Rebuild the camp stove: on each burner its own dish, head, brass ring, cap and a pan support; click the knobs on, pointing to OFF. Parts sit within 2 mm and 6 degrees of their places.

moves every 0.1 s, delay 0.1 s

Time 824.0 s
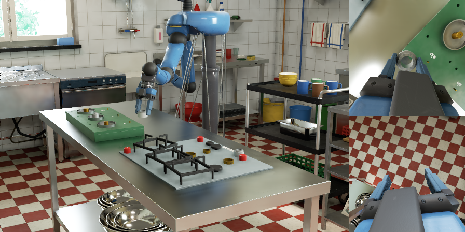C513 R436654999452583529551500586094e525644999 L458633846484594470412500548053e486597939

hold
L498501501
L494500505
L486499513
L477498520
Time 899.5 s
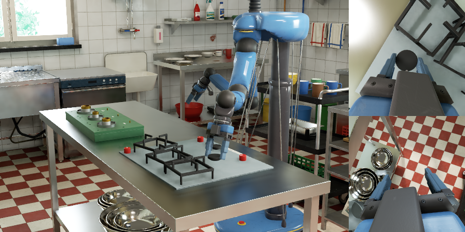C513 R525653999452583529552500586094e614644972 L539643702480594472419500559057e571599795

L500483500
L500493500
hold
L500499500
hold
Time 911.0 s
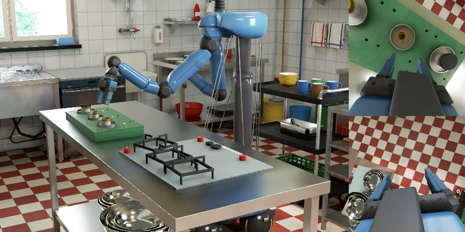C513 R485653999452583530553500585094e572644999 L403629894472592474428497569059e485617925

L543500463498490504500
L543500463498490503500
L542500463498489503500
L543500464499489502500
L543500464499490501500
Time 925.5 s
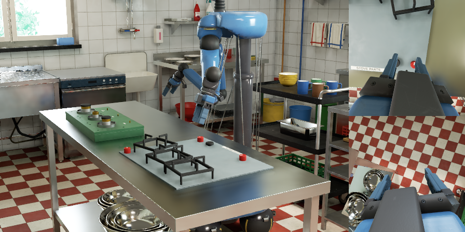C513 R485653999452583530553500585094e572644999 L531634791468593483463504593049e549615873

L528534490503508499500
L516534495503505499500
L507526498502502499500
L502515500501501500500
L500506500500500500500
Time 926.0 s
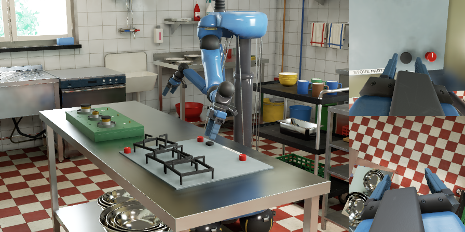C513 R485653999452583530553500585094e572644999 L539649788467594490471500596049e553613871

hold
L500500500
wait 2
L500503500
L500507500
L499510500
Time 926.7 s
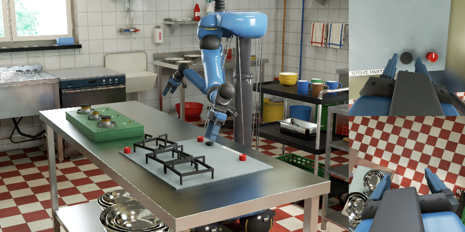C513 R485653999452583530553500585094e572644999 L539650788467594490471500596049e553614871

L499510499
L500509500
L500507500
L500504500
L500502500
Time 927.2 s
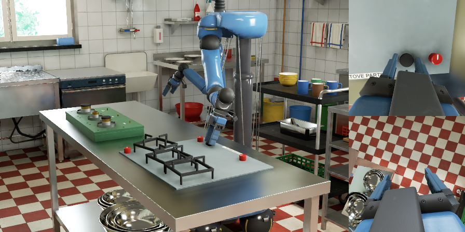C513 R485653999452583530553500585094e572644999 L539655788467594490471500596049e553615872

hold
hold
L500500500500500500460
L500500500500500500460
L500500500500500500460
L500499500500500500460
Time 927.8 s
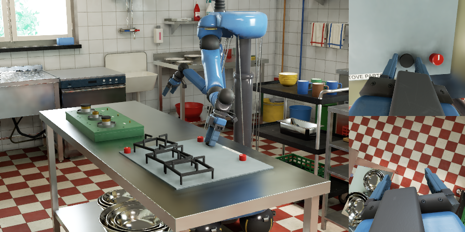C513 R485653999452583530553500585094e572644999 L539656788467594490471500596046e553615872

L500499500500500500490
L500499500500500500490
L500499500500500500490
L500494501
L498486502499500500500
L491472505497500500500
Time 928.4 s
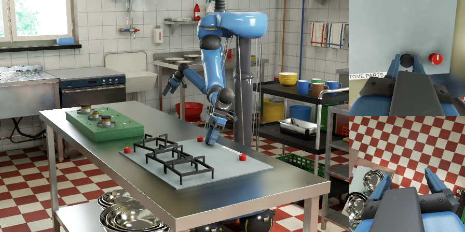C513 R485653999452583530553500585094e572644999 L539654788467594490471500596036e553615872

L483461509494500500500
L474458515492499500500
L467462519492499501500
L460471523494500501500
L456481526497499502500
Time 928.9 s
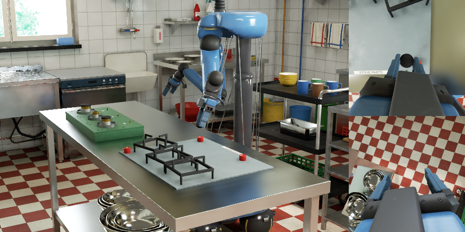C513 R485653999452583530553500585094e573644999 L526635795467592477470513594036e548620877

L454491528499499502500
L453498528500499502500
L453500529500499502500
L453499530500499503500
L452499530
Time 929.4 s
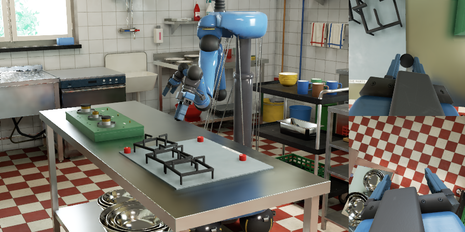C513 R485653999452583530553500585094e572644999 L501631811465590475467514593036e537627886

L453500529501500502500
L453500529502499502500
L453499529502499503500
L453499530502499502500
L453500530502499501500
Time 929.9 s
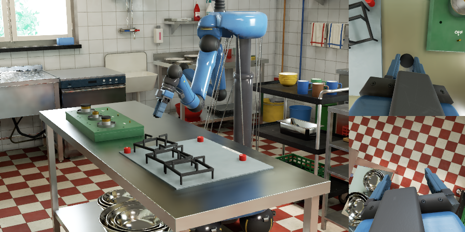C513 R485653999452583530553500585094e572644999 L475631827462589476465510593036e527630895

L453500530503499501500
L453499530503499501500
L454499530503499500500
L454499530503500500500
L454500530504500499500
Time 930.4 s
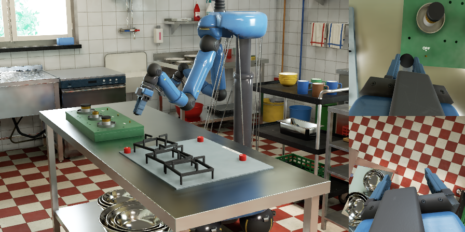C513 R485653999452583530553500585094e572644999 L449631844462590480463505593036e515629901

L454500530504499498500
L454499530503499498500
L455499530503499498500
L455499530503499497500
L454499530502499498500
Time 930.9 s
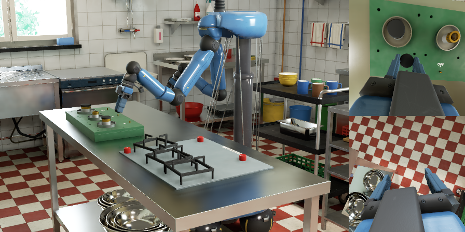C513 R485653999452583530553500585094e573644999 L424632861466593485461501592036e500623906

L454499529501499499500
L456500528
L461499526500499500500
L466499522
L474499516500499501500
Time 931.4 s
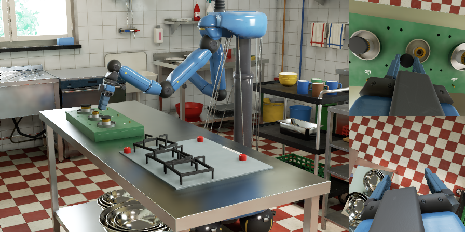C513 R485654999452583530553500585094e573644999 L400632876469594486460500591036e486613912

L481499512
L489499507
L494499503
L498502501
L500503500
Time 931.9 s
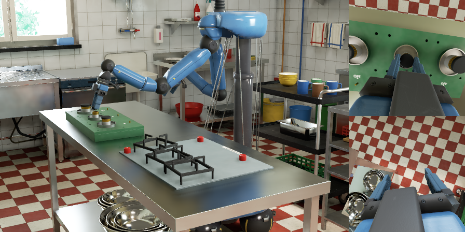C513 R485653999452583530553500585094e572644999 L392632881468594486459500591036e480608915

L501503500
hold
hold
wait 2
L500502500
L501505500
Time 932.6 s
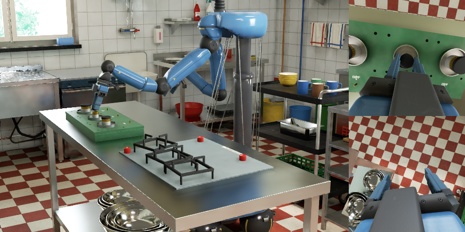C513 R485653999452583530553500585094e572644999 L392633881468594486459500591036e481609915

L501505500
L500503500
L500503500
L500503500
L500503500
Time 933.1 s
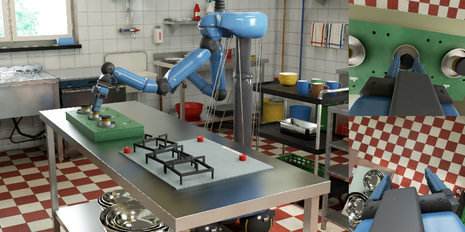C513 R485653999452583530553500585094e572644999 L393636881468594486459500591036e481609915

L500502501
L500501501
hold
hold
L500500500501500499513
hold
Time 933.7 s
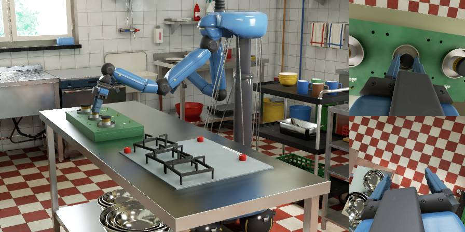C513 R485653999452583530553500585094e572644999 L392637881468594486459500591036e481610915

L500500500500500500500
hold
hold
hold
L501497500
L501492500
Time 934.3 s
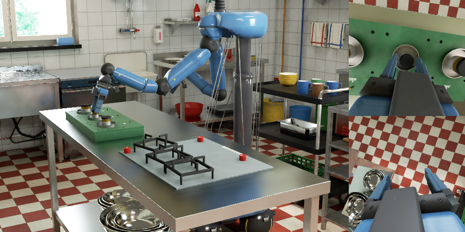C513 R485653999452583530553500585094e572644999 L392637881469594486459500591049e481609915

L501487499500500500470
L502483497
L507486492500499500500
L513493484500498500500
L521498475500498500500
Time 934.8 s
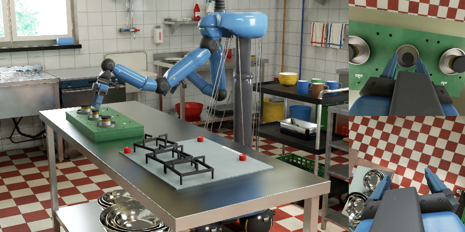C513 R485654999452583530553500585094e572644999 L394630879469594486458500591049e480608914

L528500467500497500500
L533500462500496500500
L534499460500496500500
L534500460500497500500
L534500459500497500500
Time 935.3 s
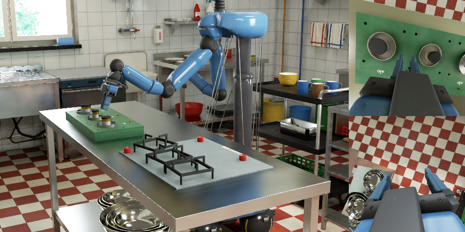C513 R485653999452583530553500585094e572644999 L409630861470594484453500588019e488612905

L535500459500496499500
L535500460500496499500
L535500459500496500500
L535500459500496500500
L534499459500496500500
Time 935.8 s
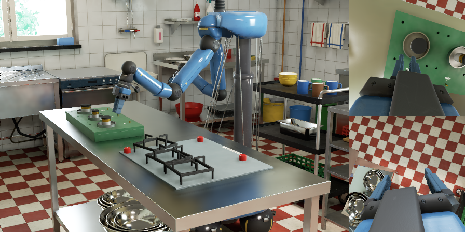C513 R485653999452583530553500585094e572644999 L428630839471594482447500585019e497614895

L534499460499497500500
L535500460499497500500
L535500459500496500500
L534499459500496500500
L534499459500496500500
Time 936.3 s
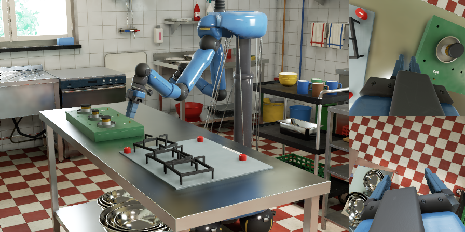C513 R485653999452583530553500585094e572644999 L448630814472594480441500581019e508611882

L535500460500496500500
L535499460500496500500
L535499460499496500500
L535499459499497500500
L534500460500497500500
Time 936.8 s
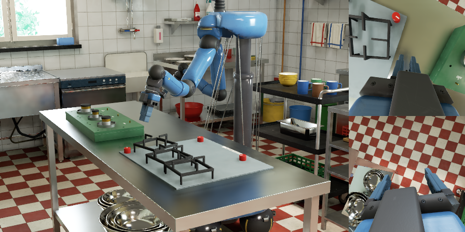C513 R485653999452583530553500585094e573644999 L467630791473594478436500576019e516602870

L534499460500496500500
L530500464499496500500
L525502471499497500500
L518506480
L510510488500499499500
